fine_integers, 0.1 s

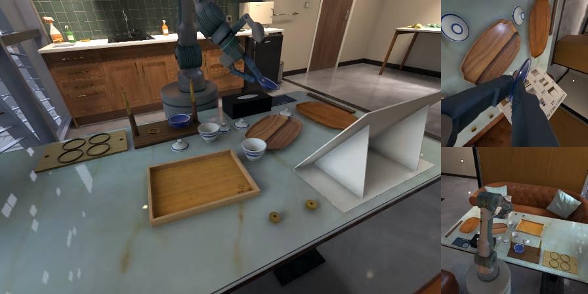R 546 -77 973, 53 41 -74, 59 45 67, 4. Base. Camera 988 -703 1187, -60 57 -56, 71 71 -3
54551,-7735,97350,11769,23937,9230,400,0,0,0

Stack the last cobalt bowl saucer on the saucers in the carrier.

50043,-12489,97437,12050,23654,9294,0,17,-30,-1
